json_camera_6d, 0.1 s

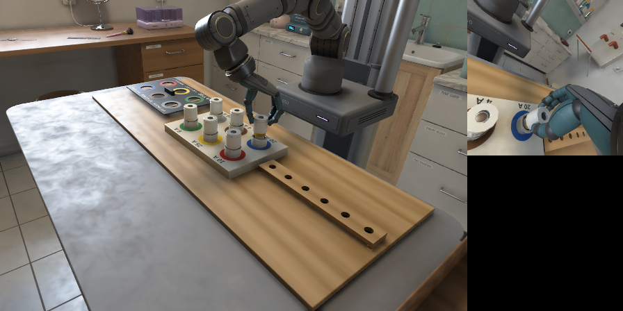R 62 -82 742, -4 86 52, 100 3 4, 26, tips 12 19 105, 20 57 106, 5 59 105. Base. Camera 408, 4 -86 -52
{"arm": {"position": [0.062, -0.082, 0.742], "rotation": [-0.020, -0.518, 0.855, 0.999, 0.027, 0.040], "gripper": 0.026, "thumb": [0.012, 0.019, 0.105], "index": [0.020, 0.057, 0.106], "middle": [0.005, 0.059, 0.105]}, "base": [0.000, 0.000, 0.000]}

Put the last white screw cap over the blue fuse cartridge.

{"arm": {"position": [0.062, -0.076, 0.747], "rotation": [-0.021, -0.517, 0.855, 0.999, 0.026, 0.040], "gripper": 0.011, "thumb": [0.015, 0.039, 0.099], "index": [0.019, 0.047, 0.103], "middle": [0.005, 0.050, 0.102]}, "base": [0.000, 0.000, 0.000]}
